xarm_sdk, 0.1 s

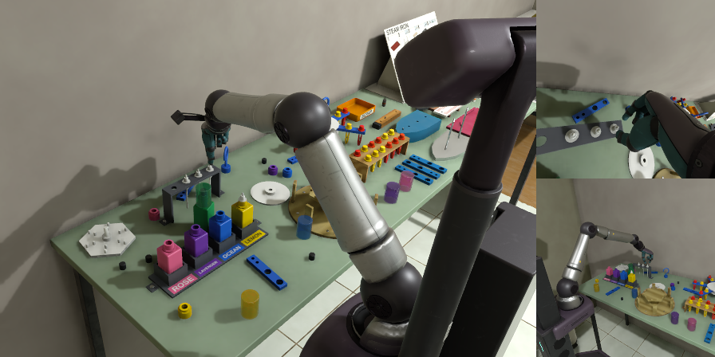R 702 -132 139, 0 0 -100, 82 -58 0, 11, tips 15 28 124, 15 66 126, 7 43 74, -10 40 66, -22 39 60. Base. Camera -188 667 880, 54 -63 -56, -74 -67 5
arm.set_servo_cartesian([701.9, -132.4, 139.5, -180.0, -0.1, 54.8])
arm.set_gripper_position(98)
arm.move_thumb(15.0, 28.4, 123.9)
arm.move_index(15.2, 65.6, 125.5)
arm.move_middle(6.5, 43.4, 74.3)
arm.move_ring(-9.9, 40.2, 65.9)
arm.move_little(-21.6, 39.2, 59.6)
base.move(0.0, 0.0, 0.0)

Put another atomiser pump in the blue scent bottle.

arm.set_servo_cartesian([701.4, -132.4, 129.8, -179.4, 0.0, 54.3])
arm.set_gripper_position(99)
arm.move_thumb(15.1, 27.9, 124.0)
arm.move_index(14.9, 65.7, 125.6)
arm.move_middle(6.5, 43.5, 74.5)
arm.move_little(-21.4, 39.2, 59.0)
